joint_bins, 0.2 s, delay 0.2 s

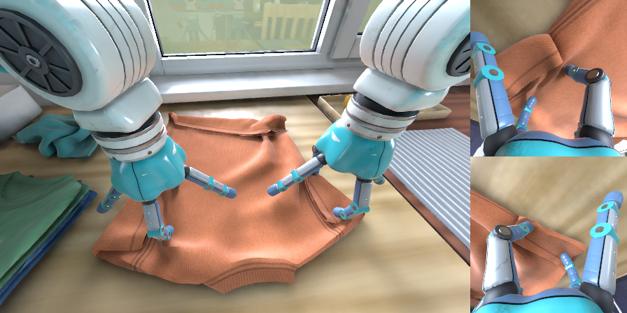R joints 68 53 -92 129 63 -73 -84, 297 -186 15, 0 0 -100, -100 1 0, 66, tips 0 -40 123, 92 0 112, 0 40 123, -95 0 110. L joints 78 30 -96 116 -111 71 105, 305 69 14, 0 0 -100, 100 -1 0, 66, tips 0 40 123, 95 0 109, 0 -40 123, -95 0 109. Torso joints 400. Base. Head -8 45. Camera 158 -11 254, 70 -10 -71, -14 -99 0

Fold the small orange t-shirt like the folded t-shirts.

127 125 127 132 125 125 134 137 128 128 128 128 128 128 128 128 128 128 128 128 126 130 127 133 126 128 131 138 128 128 128 128 128 128 128 128 128 128 128 128 128 128 128 128 128 128
